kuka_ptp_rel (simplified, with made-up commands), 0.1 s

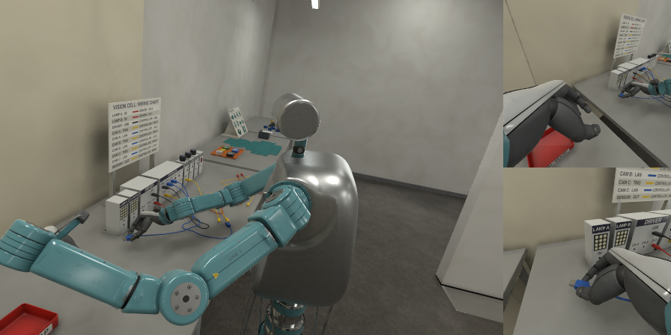R joints 56 4 -69 81 -3 -74 125, 599 59 59, 42 52 -74, 78 -63 0, 3, tips 16 34 124, 15 61 125, 7 44 63. L joints 53 49 -1 66 92 -99 -6, 516 402 232, -23 -63 -74, -94 34 0, 16, tips 15 -25 124, 16 -68 125, 7 -43 74. Torso joints 298. Base. Camera 50 913 694, 16 -94 -31, -97 -22 14

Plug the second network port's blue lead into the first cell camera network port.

R: PTP_REL {A1 0.01, A2 0.00, A3 0.04, A4 0.05, A5 0.01, A6 -0.05, A7 -0.04}
R: GRIP(0.0)
L: GRIP(16.4)
